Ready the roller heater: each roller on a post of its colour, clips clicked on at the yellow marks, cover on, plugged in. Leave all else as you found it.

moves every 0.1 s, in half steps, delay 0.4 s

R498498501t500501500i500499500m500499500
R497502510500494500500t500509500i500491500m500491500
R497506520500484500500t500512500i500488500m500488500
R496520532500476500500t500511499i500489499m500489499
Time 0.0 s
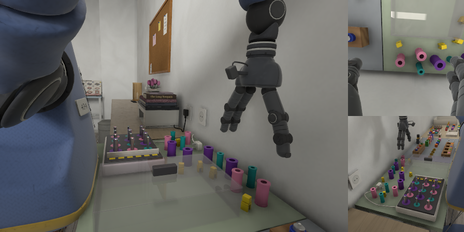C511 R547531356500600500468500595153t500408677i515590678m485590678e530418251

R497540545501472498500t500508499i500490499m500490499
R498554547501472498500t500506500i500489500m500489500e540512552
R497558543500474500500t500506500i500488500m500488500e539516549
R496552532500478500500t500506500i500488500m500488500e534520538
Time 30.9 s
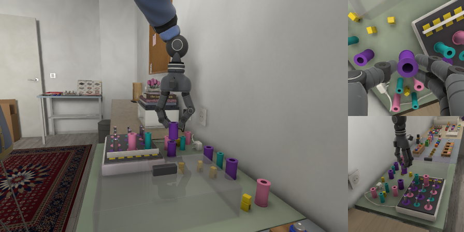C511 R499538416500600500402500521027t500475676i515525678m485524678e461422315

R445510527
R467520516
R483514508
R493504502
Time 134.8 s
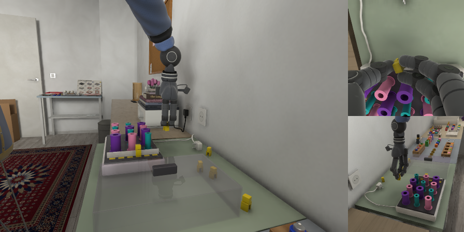C511 R490543428496599515517516403006t500469676i515498667m485496667e462425309

R437502417499516504500
R440520420499516504500e481524416
R452538438499516504500e490526437
R464548457499512504500
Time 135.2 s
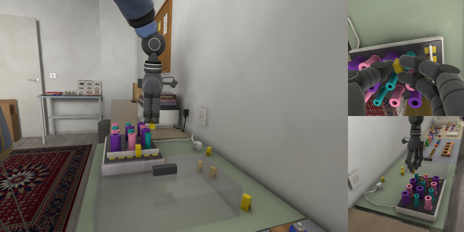C511 R477538409498599516505516401006t500469676i515498667m485496667e455424289

R479548476498508501500
R490538491498506499500
R494520498
hold
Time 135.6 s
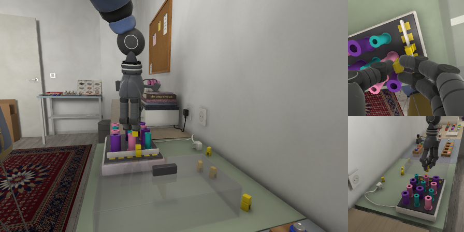C511 R466544394498599517492517402006t500469676i515498667m485496667e452429275

hold
R498498501
hold
hold
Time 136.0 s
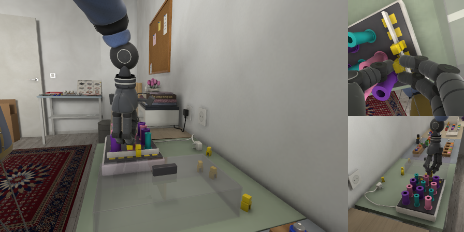C511 R464551391498599516489516402006t500469676i515498667m485496667e454432274

R497500503501498498500
R497504503499498496500
R499508502
R499508502
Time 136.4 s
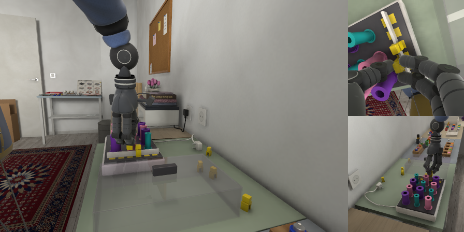C511 R464551391498599516489516402006t500469676i515498667m485496667e454432274

R498510501
R496510501
R496512501
R498514501
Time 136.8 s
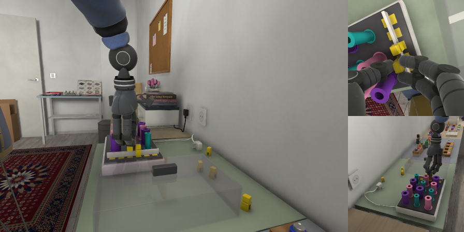C511 R464553392500599516490515402006t500469676i515498667m485496667e455433275

hold
R498500501
Rt500499501i500497499
Rt500498501i500496499
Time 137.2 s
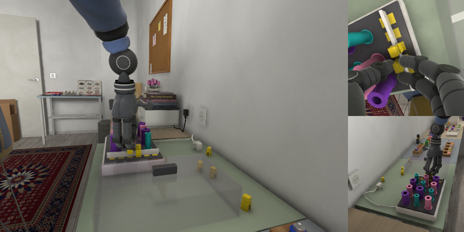C511 R464555392500599516490515402006t500469676i515498667m485496667e456434276

Rt500489501i500500502m500504504
Rt500489500i500502503m500505504
Rt500491499i500504504
Rt500497499i500506504m500501501
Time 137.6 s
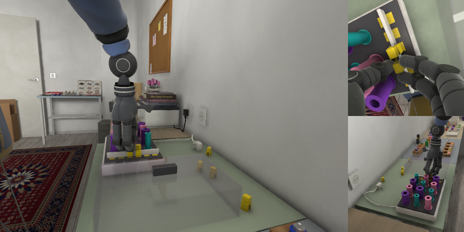C511 R464557392500599516490516402007t500468676i515497667m485496667e456435276

Rt500499499i500509504
Rt500501499i500508503
Rt500503499i500507502
Rt500503500
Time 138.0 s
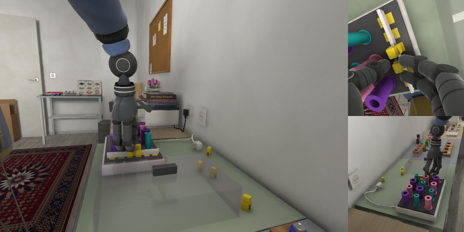C511 R464556391500599516490516402017t500459676i515497669m485500671e456435275

Rt500503501
Rt500502502
Rt500499501i500503503
Rt500498500i500502503
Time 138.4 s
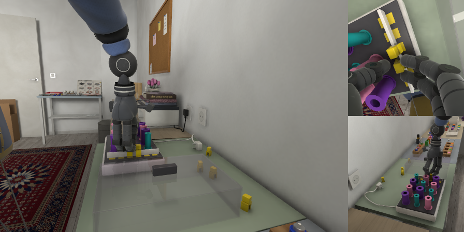C511 R464556392500599516490516402017t500461675i515500669m485500671e456435276

Ri500500502
R498498501498498499500i500500502
R498484501494498500500i500500502e496482514
R498468501489500501500e492468529
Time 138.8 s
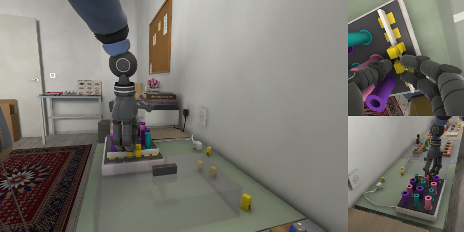C511 R464556392500599516490516402015t500463677i515500669m485500671e456435276

R496462499485500500500t500499500i500500499e492462531
R496464491485500500500i500500499e491468533
R498476477485500500500e492476516
R496490466487500501500e493486504
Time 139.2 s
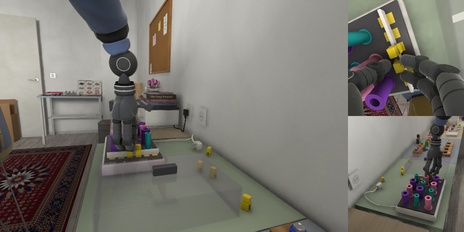C511 R464554391500599513491513401016t500461676i515500671m485500671e455430279

R496502476492500500500
R496510493
R498514501
R499514502
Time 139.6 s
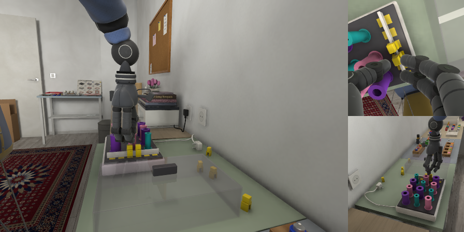C511 R464549389499600504491504400017t500461676i515500670m485500671e453425283

R498520499t500498502
R498524499
R498528499t500498502
R498532499t500497502
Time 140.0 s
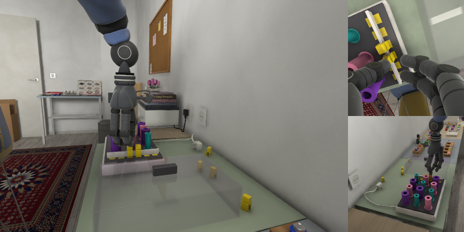C511 R464550385499600501491500400016t500461676i515500670m485500671e453425283

R499534498
hold
hold
R497508497t500498502
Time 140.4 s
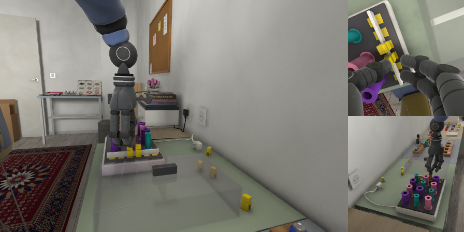C511 R464551386500600504491504400015t500463675i515500670m485500671e454427281

R497484497e496474532
R498468501t500499501
R500456506
R517462515497490497500
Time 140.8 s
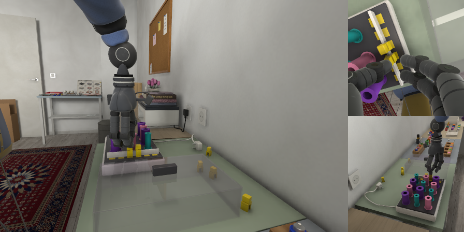C511 R464551386500600506491506401014t500463674i515500670m485500671e454428279

R541478525502478494500
R567496538504474493500e514502526
R583508546504472493500e521508537
R590514552504474493500e526514542
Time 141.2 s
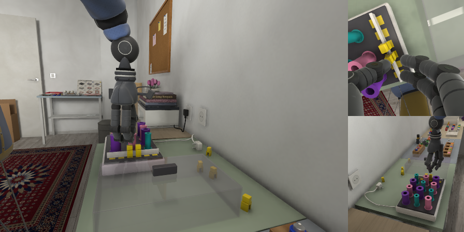C511 R464546386499600501491501400016t500461676i515500670m485500671e452423282

R590516552504476491500e526516542
R590516552505476489500e526518542
R590518550505476489500e528520544
R590518550504476491500e527522546
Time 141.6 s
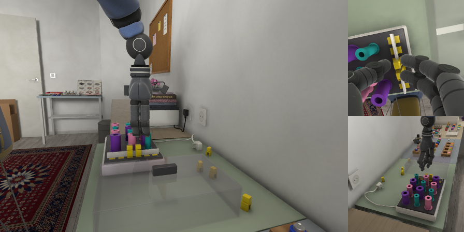C511 R478544393503600503510503401016t500461676i515500670m485500671e454422289

R590520552504476491500e535542540
R590520552505476489500e540558535
R590522550505476489500
R590522550503476488500
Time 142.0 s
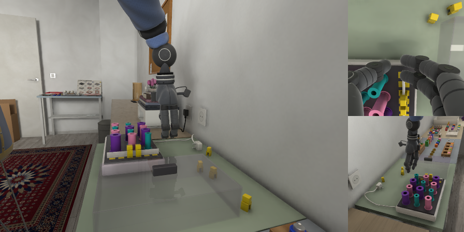C511 R499549404507599507528505404016t500461676i515500670m485500671e460425300

R586524549503476488500
R579524547503476488500
R568522539503478488500
R551522528503480488500
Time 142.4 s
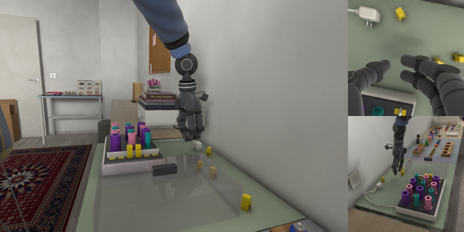C511 R519554416511599511545505411016t500461676i515500670m485500671e467434311

R533518517503484488500
R514508510502490492500
hold
hold
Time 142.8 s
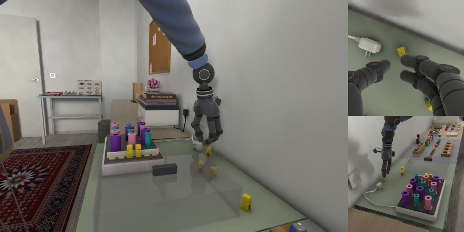C511 R538561426516598515562502422016t500461676i515500670m485500671e472440324

R498498501
R498500501
R498506501
R496514499501502498500
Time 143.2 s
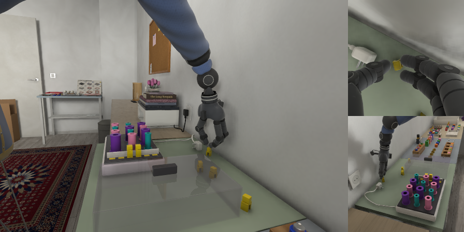C511 R541563428518597517567500426016t500461676i515500670m485500671e472441324

R496520499
R498520501
R498516501
R498510501e509522498
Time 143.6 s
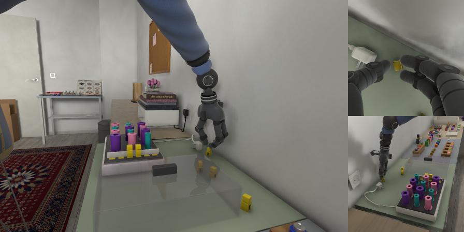C511 R541564428519597517567500426016t500461676i515500670m485500671e472442324

R498504501
R498500499
hold
hold
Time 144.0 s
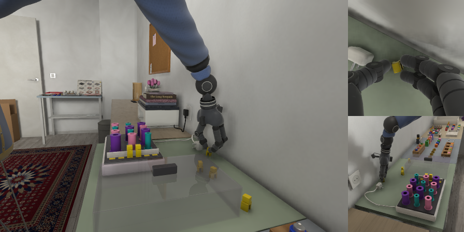C511 R541569428519597517566500425016t500461676i515500670m485500671e474445324

Rt500506501i500496497m500496497
hold
Rt500506500m500497497
Rt500509499m500496497
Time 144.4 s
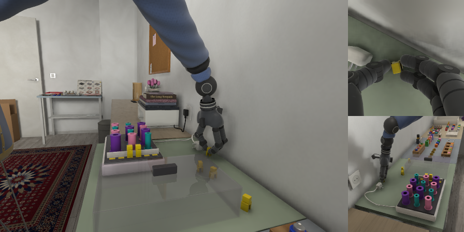C511 R541569428519597517566500425016t500461676i515500670m485500671e474446323

Rt500512497i500498498m500495496
Rt500515496i500497498m500494495
Rm500492495
Ri500499500m500490494
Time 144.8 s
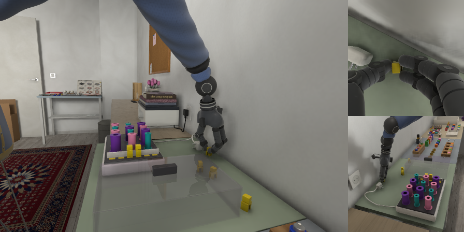C511 R541569428519597517566500425011t500464677i515497668m485499669e474446323

Rt500509497i500501501m500490494
hold
hold
R498478501
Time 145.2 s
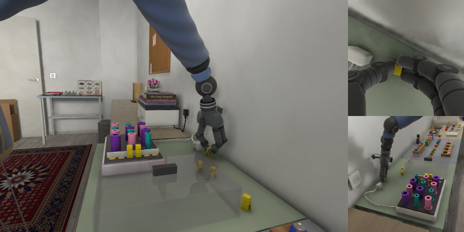C511 R541569428519597517566500425006t500470676i515495666m485501669e474446323

R498458501
R498438501
R496424501
R498408501
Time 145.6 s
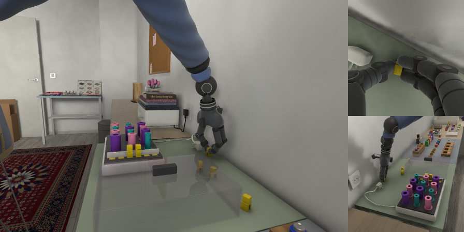C511 R541568428519597517566500425006t500470676i515495667m485501670e474445323

R496400499500502500500
R486398496501508502500
R473404491503512503500
R450420479503518505500e476462465
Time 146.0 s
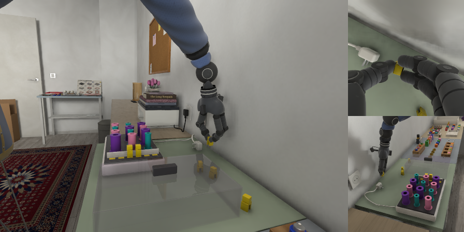C511 R541552428520597517566500425006t500470676i515495667m485501670e470437322

R428438469503522505500e474468450
R415456463505522505500e477480438
R409472460505522505500
R407482459505522505500
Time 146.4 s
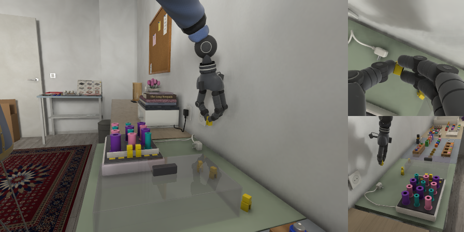C511 R536532425519596518559503420006t500470676i515495667m485501670e464427316

R405492461502522507500
R403498460502522507500e482500442
R403504460502522507500e482502442
R403508458504522507500e484508442
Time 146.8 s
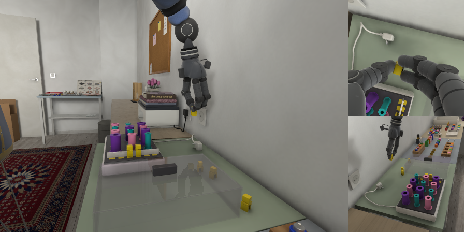C511 R519525418520596519547507412006t500470676i515495667m485501670e460424304

R405514459504522507500e486512443
R405520461505520505500e485514446
R407526461503520505500
R409532462502522507500
